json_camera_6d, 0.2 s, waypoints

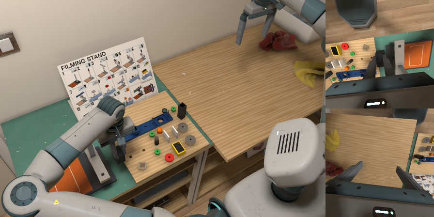R 385 -308 1283, -2 65 76, -90 33 -30, 128. L -164 167 1117, -2 64 77, -85 40 -34, 23. Camera 1123, 2 -64 -76
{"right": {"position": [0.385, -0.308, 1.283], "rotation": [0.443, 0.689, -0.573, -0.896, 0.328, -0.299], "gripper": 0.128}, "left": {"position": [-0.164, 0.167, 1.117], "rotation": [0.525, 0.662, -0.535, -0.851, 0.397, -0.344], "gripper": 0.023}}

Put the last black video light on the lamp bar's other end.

{"right": {"position": [0.385, -0.308, 1.283], "rotation": [0.445, 0.689, -0.572, -0.895, 0.331, -0.299], "gripper": 0.128}, "left": {"position": [-0.200, 0.189, 1.076], "rotation": [0.518, 0.661, -0.543, -0.855, 0.387, -0.345], "gripper": 0.000}}
